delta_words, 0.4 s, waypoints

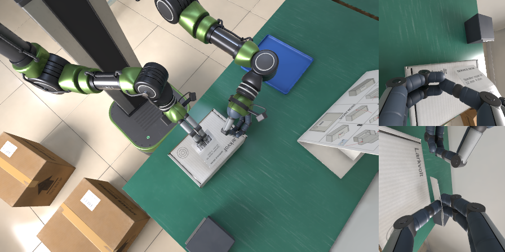R -37 663 183, 62 47 -63, 33 -88 -33, 0, tips 0 -8 145, 12 6 147, -12 7 146. L 73 702 202, -14 81 -57, -74 -47 -49, 0, tips 0 5 129, 12 -4 131, -12 -5 130. Base. Camera 846, -10 94 32, 99 11 0

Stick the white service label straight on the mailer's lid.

R right 0t500502499i500495497m500496499 Lt500499500i500501499m500500500 B500500500
